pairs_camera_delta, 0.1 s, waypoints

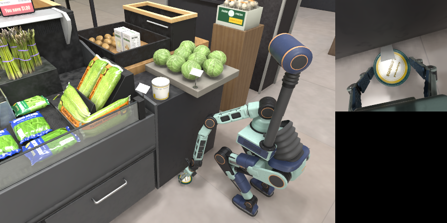R 145 546 1928, -24 61 76, 74 -39 55, 115. Camera 1584, 0 -81 -58

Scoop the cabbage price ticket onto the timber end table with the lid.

position x=+4 y=+2 z=-3 rotation rx=-0.5 ry=+0.1 rz=+0.1 grip=-10
